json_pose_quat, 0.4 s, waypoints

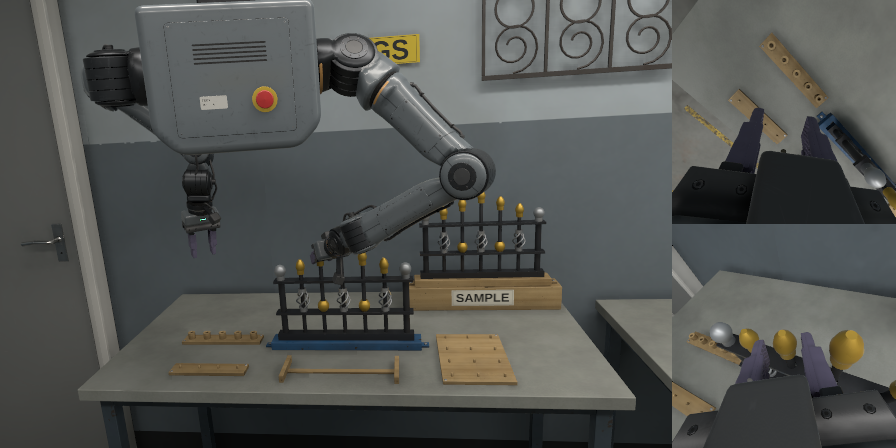R 277 -170 1042, 85 24 -47, 28 -96 0, 38. L 344 162 1074, 19 7 -98, 37 -93 0, 44. Base. Camera -1088 -66 1468, 97 -11 -24, -12 -99 -6
{"right": {"position": [0.277, -0.170, 1.042], "rotation": [0.070, -0.848, -0.120, -0.511], "gripper": 0.038}, "left": {"position": [0.344, 0.162, 1.074], "rotation": [0.018, -0.977, -0.188, -0.098], "gripper": 0.044}, "base": [0.000, 0.000, 0.000]}

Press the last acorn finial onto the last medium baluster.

{"right": {"position": [0.216, -0.172, 1.072], "rotation": [0.069, -0.848, -0.120, -0.512]}, "left": {"position": [0.343, 0.162, 1.073], "rotation": [0.016, -0.977, -0.189, -0.093]}}
